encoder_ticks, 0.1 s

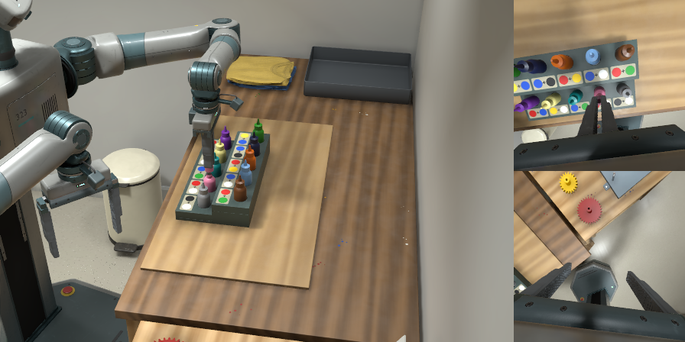R joints 104 56 -79 129 -69 102 -71, 440 -265 248, 0 0 -100, -54 -84 0, 128. L joints 87 52 -79 129 93 -98 91, 468 241 132, 0 0 -100, 24 -97 0, 8. Torso joints 640. Base. Camera 1209 -1159 1211, -32 75 -57, 92 40 0
3236,2682,1144,3516,1258,3208,1236,128,3037,2641,1147,3521,3111,935,3088,8,640,0,0,2048

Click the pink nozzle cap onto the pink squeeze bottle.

3236,2682,1144,3516,1258,3208,1236,128,3028,2643,1143,3523,3101,939,3088,6,640,0,0,2048
